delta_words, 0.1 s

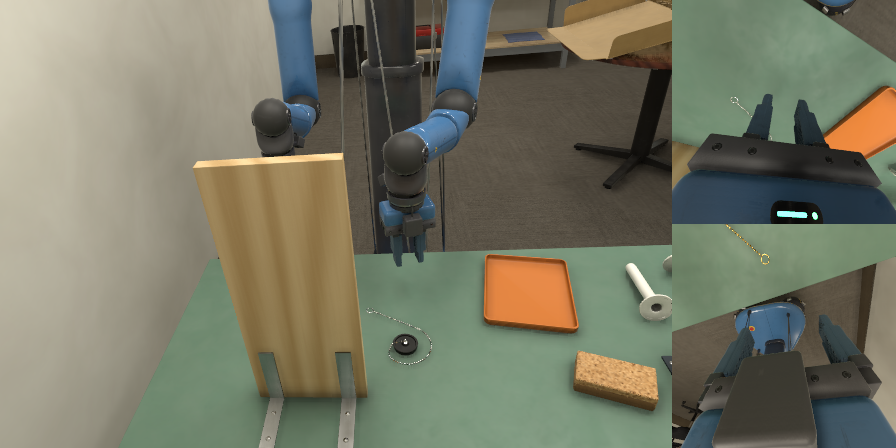R -164 560 924, 0 100 0, -98 0 21, 94. L 83 589 764, 0 100 1, 99 -1 16, 33. Camera 671, -6 55 84, 99 10 0

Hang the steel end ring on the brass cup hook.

R right 0 L left 24 down 10 near 26 ccw 9 close 1
